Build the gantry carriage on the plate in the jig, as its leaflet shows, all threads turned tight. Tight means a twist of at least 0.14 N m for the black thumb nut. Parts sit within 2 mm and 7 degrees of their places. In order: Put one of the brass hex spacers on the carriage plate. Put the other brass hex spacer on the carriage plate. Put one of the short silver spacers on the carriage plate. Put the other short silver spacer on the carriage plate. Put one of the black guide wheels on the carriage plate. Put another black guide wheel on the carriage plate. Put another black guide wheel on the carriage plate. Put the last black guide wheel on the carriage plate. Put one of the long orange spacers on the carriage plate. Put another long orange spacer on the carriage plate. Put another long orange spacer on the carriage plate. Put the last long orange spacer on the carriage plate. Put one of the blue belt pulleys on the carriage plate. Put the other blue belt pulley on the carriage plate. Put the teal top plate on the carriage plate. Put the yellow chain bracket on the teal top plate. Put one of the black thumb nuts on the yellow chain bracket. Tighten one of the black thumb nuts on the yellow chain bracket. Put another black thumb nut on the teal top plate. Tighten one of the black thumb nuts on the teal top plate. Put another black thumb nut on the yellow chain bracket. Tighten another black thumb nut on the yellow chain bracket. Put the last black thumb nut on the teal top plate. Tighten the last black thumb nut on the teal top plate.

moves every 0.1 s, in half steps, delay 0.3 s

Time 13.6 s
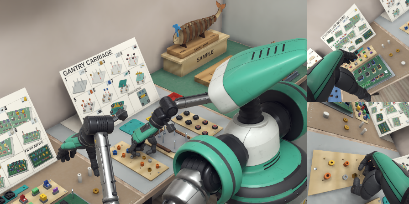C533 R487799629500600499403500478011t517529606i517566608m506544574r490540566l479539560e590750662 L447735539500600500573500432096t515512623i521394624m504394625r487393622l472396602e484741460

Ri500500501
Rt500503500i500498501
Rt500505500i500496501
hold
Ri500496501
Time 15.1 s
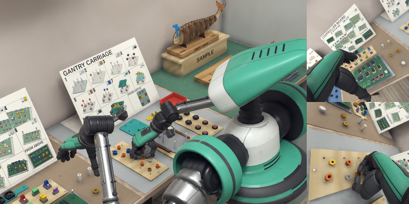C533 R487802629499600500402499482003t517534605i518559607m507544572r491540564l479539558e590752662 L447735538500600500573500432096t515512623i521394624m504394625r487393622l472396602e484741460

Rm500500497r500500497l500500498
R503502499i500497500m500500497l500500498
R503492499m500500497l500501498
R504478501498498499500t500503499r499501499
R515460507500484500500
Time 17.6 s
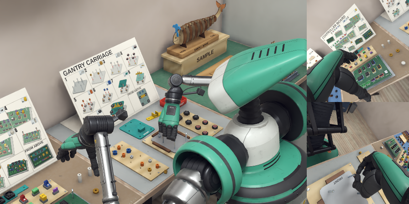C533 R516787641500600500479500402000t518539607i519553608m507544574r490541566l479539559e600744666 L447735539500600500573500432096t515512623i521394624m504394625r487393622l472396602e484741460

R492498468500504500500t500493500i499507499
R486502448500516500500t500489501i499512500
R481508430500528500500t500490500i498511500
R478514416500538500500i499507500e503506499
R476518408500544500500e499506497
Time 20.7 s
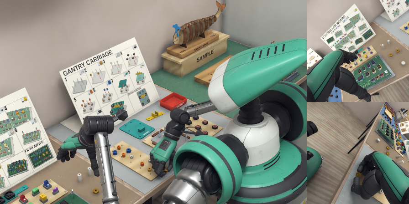C533 R507804609500600500437500422006t518531606i518560608m507544574r490541566l479539560e597752663 L447735538500600500573500432096t515512623i521394624m504394625r487393622l472396602e484741460

Rt500502499m500500497
Ri500497499m500500497r500501498l500501498
R500498500t500503499i501496499r500501498
R500484500t500503499m500500498r500501498l500501498
R496468502503502502500m500500498r500501498
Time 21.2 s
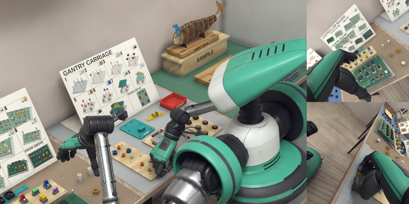C533 R507804609500600500437500422004t518533606i518559608m507544569r490540561l479539555e597752663 L447735539500600500573500432096t515512623i521394624m504394625r487393622l472396602e484741460

R486460510512502515500t500502499i500498499m500500499r500501499
R476462518523502527500m500500501r500500501l500500501
R469476525530502534500
R464488529531502537500
R463496531532502540500
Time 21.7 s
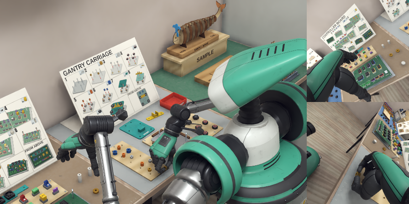C533 R506798610495600504436500423003t518533606i519558608m507544566r490542559l478541553e597750664 L447735539500600500573500432096t515512623i521394624m504394625r487393622l472396602e484741460

R463500531532502540500
R461506530533504538500
R463510528533504538500i501497498
R463518528530502534500t500502499i501496498l501500500
R465524528525502528500t500503499m500500499r500500499e503530485
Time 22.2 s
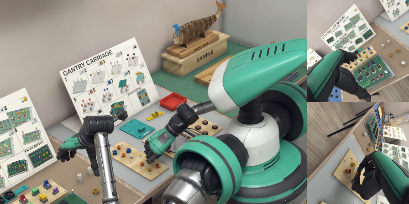C533 R495794619463587532435500424003t518534606i518559608m507544567r490542560l478541554e600751664 L447735539500600500573500432096t515512623i521394624m504394625r487393622l472396602e484741460

R478526519515502517500i500495498l500500499
R489522510i500497499l500500499
R497514505t500501500i500499500
Rt500499500i500501500m500500501r500500501l500500501
R500502500t500498500i500502500
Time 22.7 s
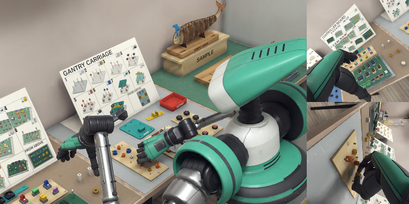C533 R485798627443565551433500426003t518534606i518558607m507544566r490542559l479541554e601758661 L447735539500600500573500432096t515512623i521394624m504394625r487393622l472396602e484741460

Rt500497500i500502499
R500500500t500497501i500502500
Rt500494501i499506500m500500501r500500501
Rt500492502i499507500m500500504r500499503l500500502
Rt499492501m500500505r500499504
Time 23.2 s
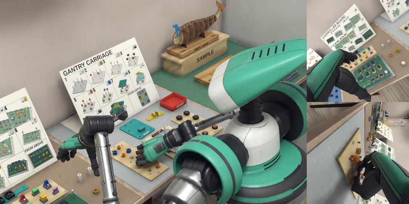C533 R485800627443564551433500426006t518532606i518560608m507544567r490541560l478541554e601759660 L447735539500600500573500432096t515512623i521394624m504394625r487393622l472396602e484741460

Rt500495499m499500505r500499503
Rr500500502l500500502
Rt500501499r500500502
Rt500504500m500500501l501499503
hold
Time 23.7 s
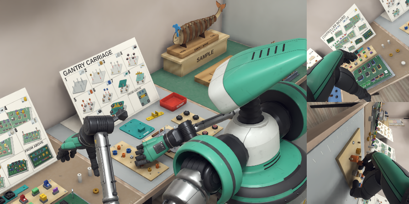C533 R485800627443564552433500426019t517522607i517567608m507544572r490540564l478541556e601759660 L447735539500600500573500432096t515512623i521394624m504394625r487393622l472396602e484741460

hold
R500484500498500499500
R500470500494500494500
R499472502481500478500
R496480502469500463500
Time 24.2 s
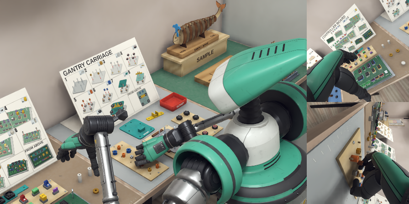C533 R485800627443565551433500426015t517526606i517568608m506544574r490540566l479540559e601759660 L447735539500600500573500432096t515512623i521394624m504394625r487393622l472396602e484741460

R496484502462500459500
R496486502459500457500
R500488500459500457500
R501492498461500458500
R502496497462500459500
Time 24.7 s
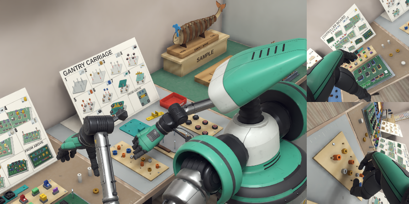C533 R485795627464587534433500426015t517526606i517568608m506544574r490540566l479540560e595749664 L447735539500600500573500432096t515512623i521394624m504394625r487393622l472396602e484741460

R502496497465500463500
R502498497479500477500
hold
hold
R503500499
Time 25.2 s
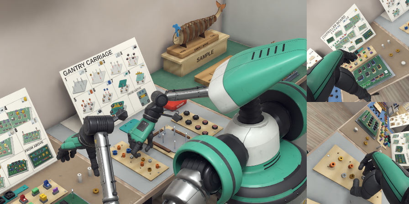C533 R486794626498600501433500426015t517526606i517568608m506544574r490540566l479540560e583746662 L447735539500600500573500432096t515512623i521394624m504394625r487393622l472396602e484741460

R502500501500502500500t500501500i500498500
R501498503498514499500t500500499i500499500
R499496502500526500500t500503499i500496499m500500498r500500498l500500498
R499502502500532500500t500501500i500499500m500500501r500500501l500499500
R502508501500532500500t500502500i500498499m501500500r499500500
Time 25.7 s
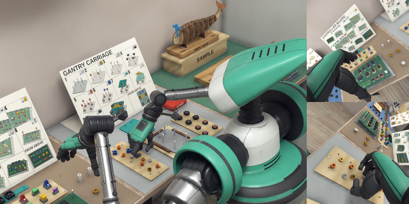C533 R486794626500600500432500427014t517526606i517567608m506544574r490540566l479540560e582746662 L447735539500600500573500432096t515512623i521394624m504394625r487393622l472396602e484741460

R502508501500520500500t500500501i500500501m500500501r500500501l500500501
R500502500t500501500i500498500
Ri500500501
hold
R500500500i500501500
